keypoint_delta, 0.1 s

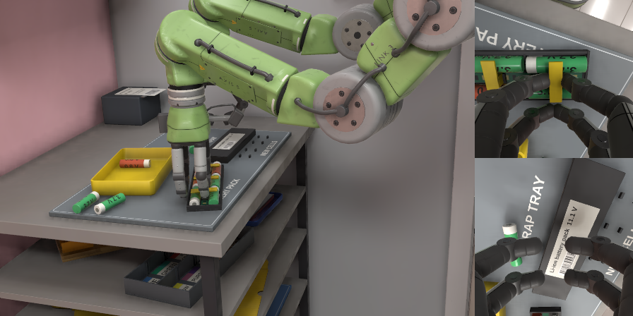R -58 362 1295, 0 100 0, 100 0 1, 19, tips 19 -17 130, 18 18 130, -18 18 131, -18 -17 130. L -94 390 991, 0 100 0, -3 0 -100, 6, tips 19 13 146, 18 -10 145, -18 -4 145, -18 5 145. Base. Camera 425, -2 32 95, 100 5 0

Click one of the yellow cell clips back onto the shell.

R500500500t500500500i500500500m500501500r500500500 L500502500500499495500499504t500501500i500499500m500499500r500501500 B500500500
